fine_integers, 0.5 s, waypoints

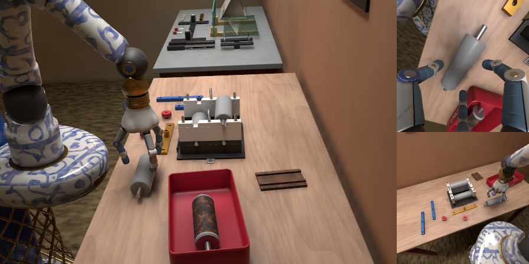R 389 29 72, 1 0 -100, 94 34 1, 83, tips 0 -49 147, 43 25 147, -43 25 147. Base. Camera 934 -811 627, -38 81 -44, 92 39 -6
38891,2948,7155,17951,25712,54,8319,0,-4928,14681,4296,2479,14665,-4313,2512,14667,0,0,0

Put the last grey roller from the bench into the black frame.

39143,3031,2683,17961,25715,51,8321,0,-5014,14648,4292,2497,14675,-4286,2488,14665,2,3,1
